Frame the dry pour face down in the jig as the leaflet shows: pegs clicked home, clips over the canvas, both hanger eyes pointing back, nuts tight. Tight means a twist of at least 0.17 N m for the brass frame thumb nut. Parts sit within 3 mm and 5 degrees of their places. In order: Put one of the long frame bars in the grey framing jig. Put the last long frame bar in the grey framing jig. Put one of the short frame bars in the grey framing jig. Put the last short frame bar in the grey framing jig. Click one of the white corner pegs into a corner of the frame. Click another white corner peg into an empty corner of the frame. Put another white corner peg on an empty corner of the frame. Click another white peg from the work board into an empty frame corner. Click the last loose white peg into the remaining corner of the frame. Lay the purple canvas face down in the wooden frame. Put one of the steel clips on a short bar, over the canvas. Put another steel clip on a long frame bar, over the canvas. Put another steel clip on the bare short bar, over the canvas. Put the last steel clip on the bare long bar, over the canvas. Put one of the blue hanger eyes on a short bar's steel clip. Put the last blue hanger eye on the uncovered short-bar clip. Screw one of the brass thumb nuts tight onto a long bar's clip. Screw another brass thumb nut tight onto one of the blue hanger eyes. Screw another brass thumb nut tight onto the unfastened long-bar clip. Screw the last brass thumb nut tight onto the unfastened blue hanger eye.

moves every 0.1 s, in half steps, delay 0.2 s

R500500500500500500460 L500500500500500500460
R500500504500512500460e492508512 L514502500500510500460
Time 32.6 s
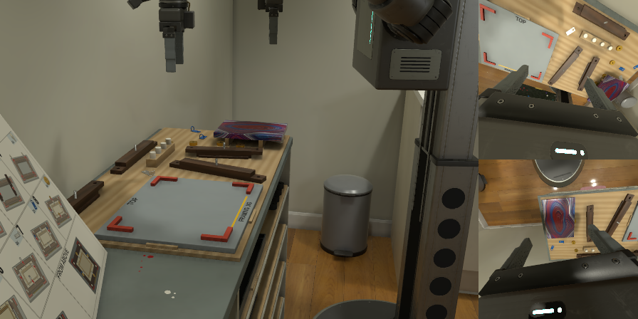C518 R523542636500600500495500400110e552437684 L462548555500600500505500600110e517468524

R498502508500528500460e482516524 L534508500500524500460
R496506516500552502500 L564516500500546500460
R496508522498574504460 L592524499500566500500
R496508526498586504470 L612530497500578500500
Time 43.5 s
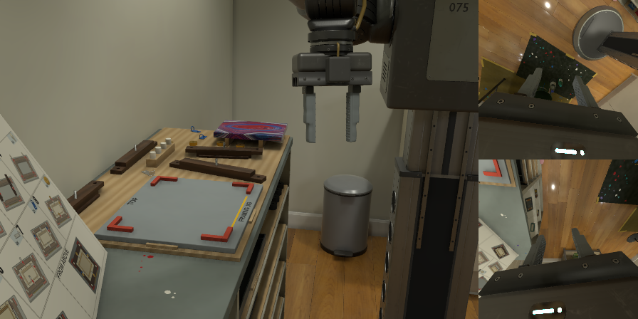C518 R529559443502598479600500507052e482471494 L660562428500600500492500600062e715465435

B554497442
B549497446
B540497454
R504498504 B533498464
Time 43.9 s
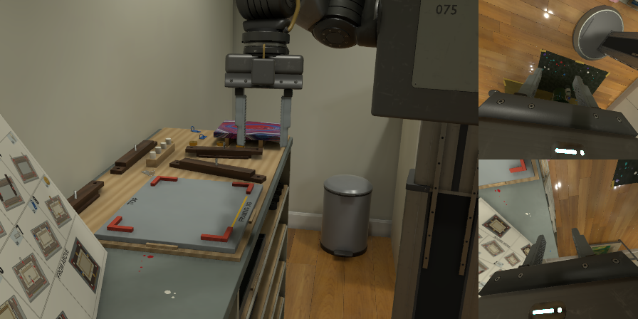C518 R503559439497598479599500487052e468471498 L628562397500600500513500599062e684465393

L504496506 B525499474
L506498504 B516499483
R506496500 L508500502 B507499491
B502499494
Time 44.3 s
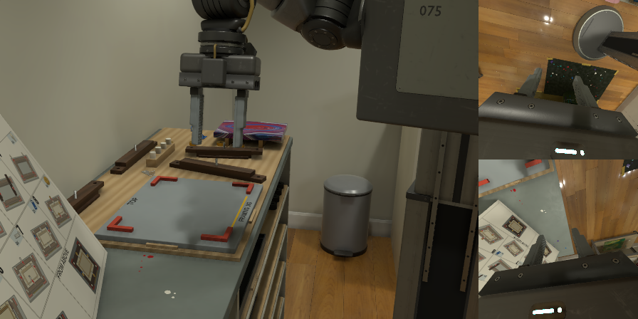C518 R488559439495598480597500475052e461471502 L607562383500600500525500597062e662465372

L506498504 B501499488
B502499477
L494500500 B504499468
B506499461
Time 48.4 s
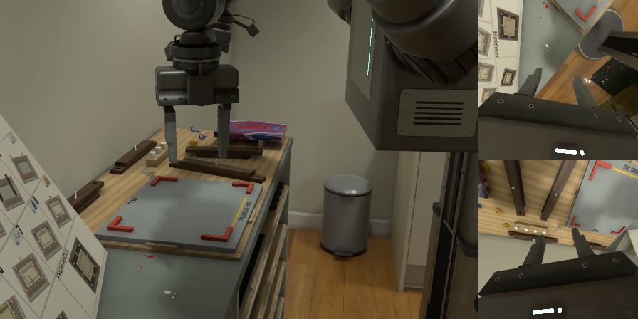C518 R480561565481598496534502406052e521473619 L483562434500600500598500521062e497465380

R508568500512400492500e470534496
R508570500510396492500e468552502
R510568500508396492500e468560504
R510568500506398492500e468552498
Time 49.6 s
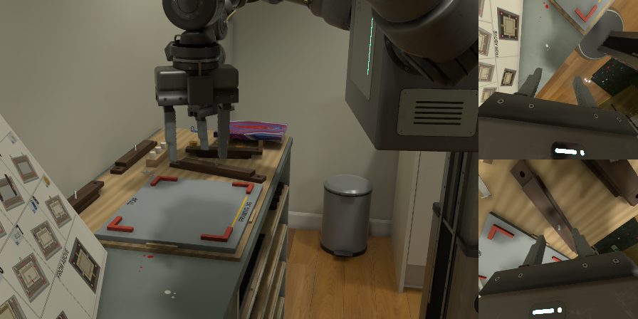C518 R484600566509599494568498573052e505499616 L483562434500600500598500521062e497465380

R502512498498478500500
hold
hold
hold
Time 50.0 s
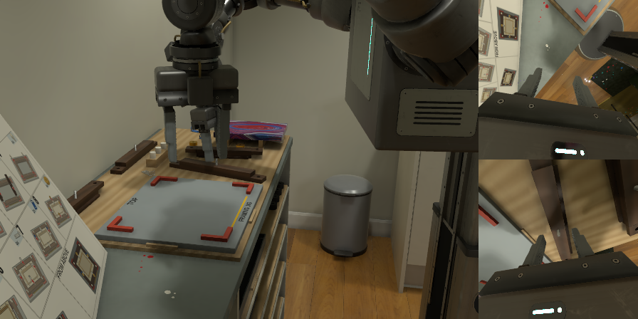C518 R485606566512599494545500589052e502504615 L483562434500600500598500521062e497465380

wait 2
R502516500
R502534500e496530502
R502542502e498548504
R500534502
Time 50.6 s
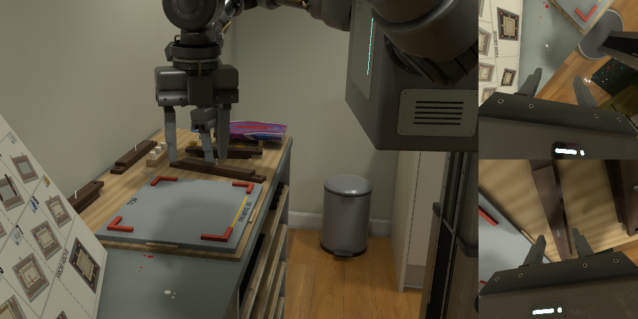C518 R485608566512599494545500589052e501506614 L483562434500600500598500521062e497465380

R500520500
R500506498
hold
R502500500500502500460
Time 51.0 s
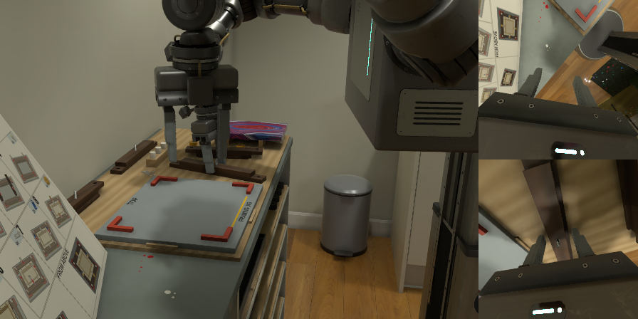C518 R485614566512599494545500589052e501511615 L483562434500600500598500521062e497465380

R500500500500502500460
R500500500500500500460
R500500500500500500460
R500500500500500500468
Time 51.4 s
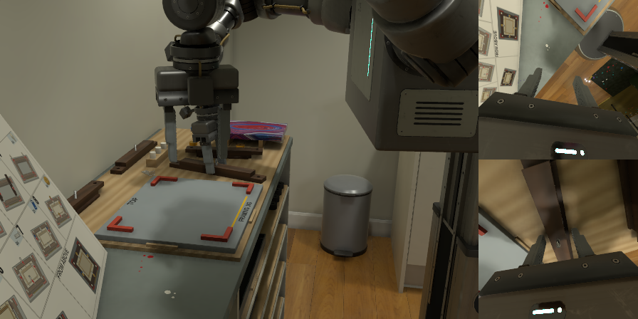C518 R485614566512599494546500589046e501512615 L483562434500600500598500521062e497465380

hold
hold
hold
R502486492500492500500
R502472480500482502500
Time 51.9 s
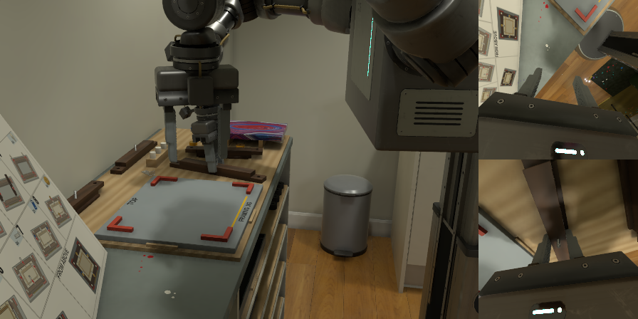C518 R485614566512599494546500589029e501512615 L483562434500600500598500521062e497465380

R504462454500462504500
R509462428500442504500
R513474398502418504500
R515488380504402504500e421480365
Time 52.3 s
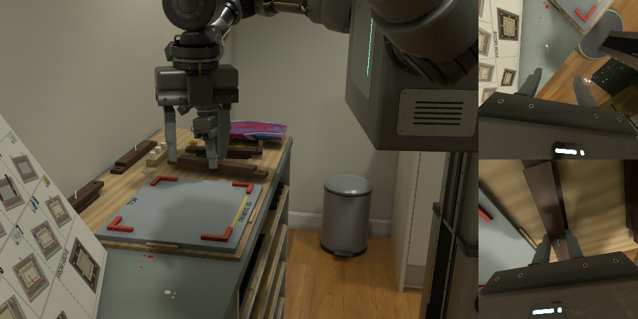C518 R486609562511599495533501594029e499509612 L483562434500600500598500521062e497465380

R515496372504394502500e425488347
R515498370504394500500e439490336
R517498370504394496500e453492334
R517496374504396496500e471490328
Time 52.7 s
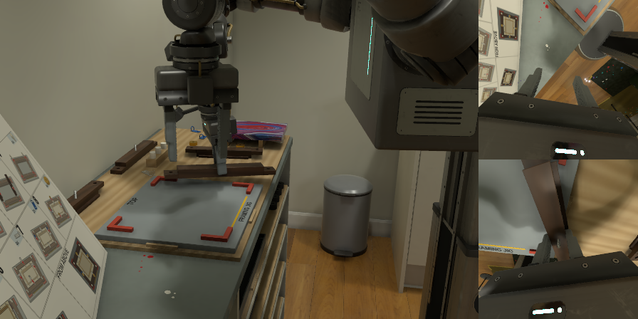C518 R488606539509599505469498595029e485505587 L483562434500600500598500521062e497465380

R515496386504404494500
R513498402504418492500
R509498428504442494500
R506500456502464496500
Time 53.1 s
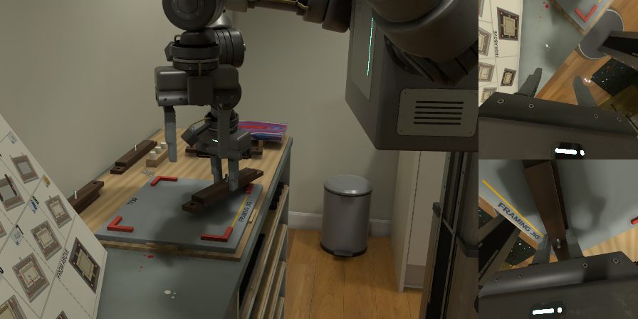C518 R492606511505599515410498543029e479503547 L483562434500600500598500521062e497465380

R502500482500482498500
hold
hold
hold
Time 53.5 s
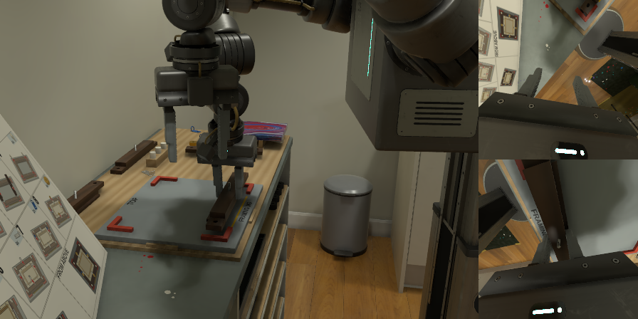C518 R494606503504598517402500521029e480503540 L483562434500600500598500521062e497465380

hold
hold
R502498500
hold
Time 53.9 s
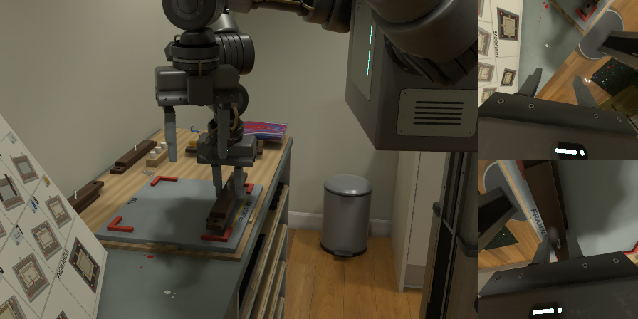C518 R493606503504598517402500521029e480503540 L483562434500600500598500521062e497465380

hold
hold
R500504500
R500508502
R502514502
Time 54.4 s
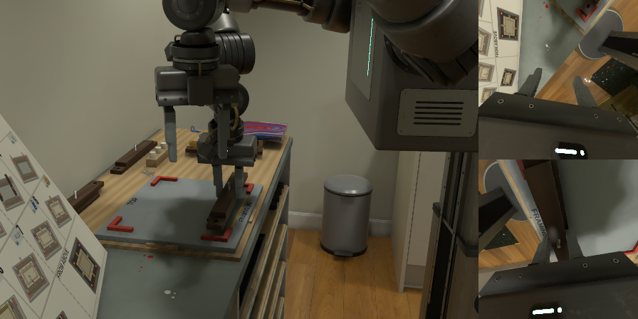C518 R494606503504598517402500521029e480502540 L483562434500600500598500521062e497465380

R502516502
R500512498
R498506494
R500504494496502502500
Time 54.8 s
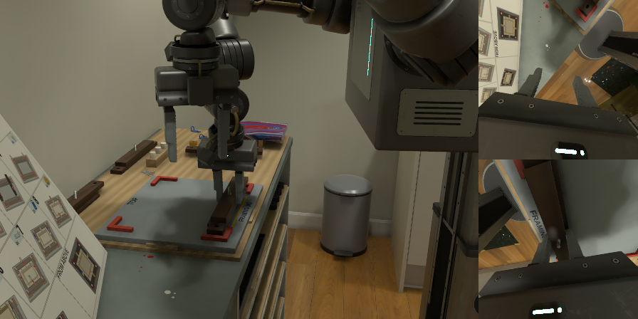C518 R494609503504598517402500521029e479505539 L483562434500600500598500521062e497465380

R502508498492502502500
R502508502
R502506502
R504504502
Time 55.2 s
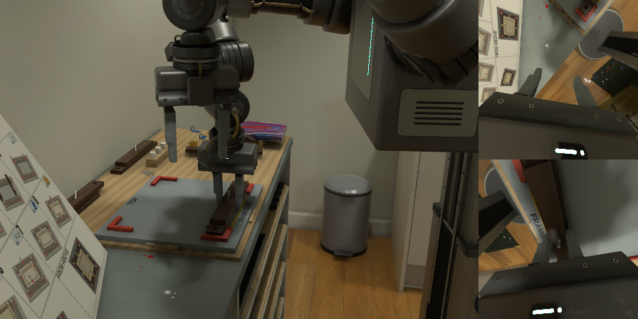C518 R494610502503599513402500522029e479507541 L483562434500600500598500521062e497465380

R506502500
hold
R504500500500500500500
hold
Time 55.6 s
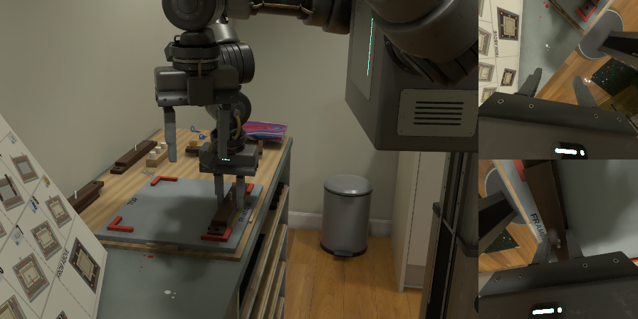C518 R494611502503599514402500521029e479507541 L483562434500600500598500521062e497465380

hold
hold
R502502500500500498513
hold
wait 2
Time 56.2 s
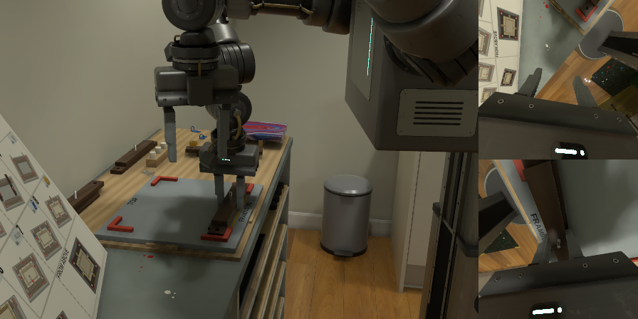C518 R494611502503599514402500521029e479507541 L483562434500600500598500521062e497465380

hold
hold
R500480502
R500460504500504502484
R492446512500518504500
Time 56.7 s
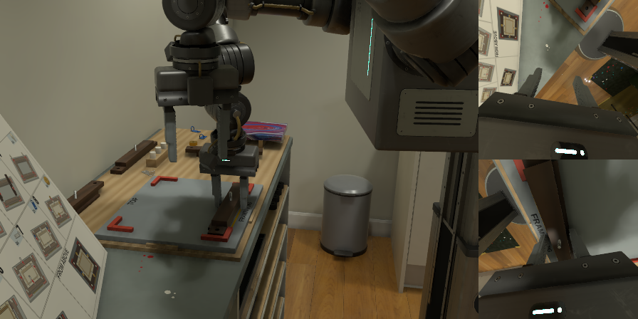C518 R494610502504599514402501521042e479507541 L483562434500600500598500521062e497465380

R486444524500534506500
R474456540500556508500
R462476556500576512500e504478566
R454492568500594514500
